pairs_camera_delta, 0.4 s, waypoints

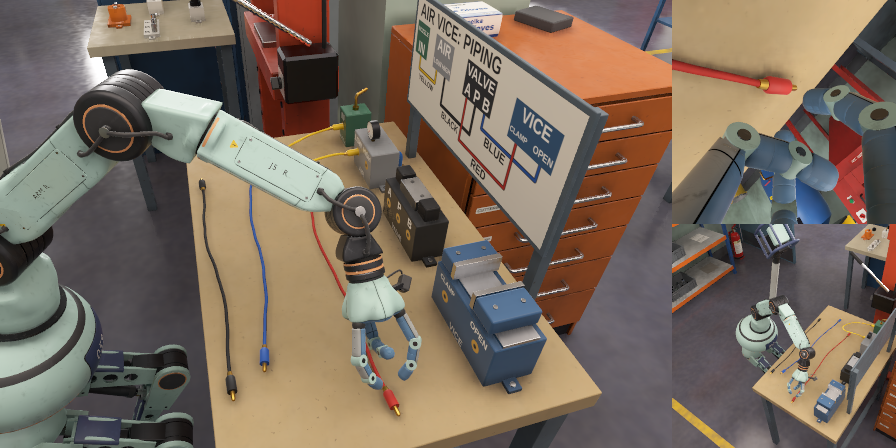R 77 226 757, 21 97 7, 29 1 -96, 36, tips 0 28 102, 21 13 146, -22 13 147. Base. Camera 711, 1 -76 -64

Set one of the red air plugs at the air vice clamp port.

position x=+4 y=+36 z=+22 rotation rx=-0.4 ry=-0.3 rz=-0.1 grip=-1 thumb thumb_x=+0 thumb_y=+0 thumb_z=+0 index index_x=+0 index_y=+0 index_z=+0 middle middle_x=+0 middle_y=+0 middle_z=+0 | base forward=+0 left=+0 turn_left=+0.0
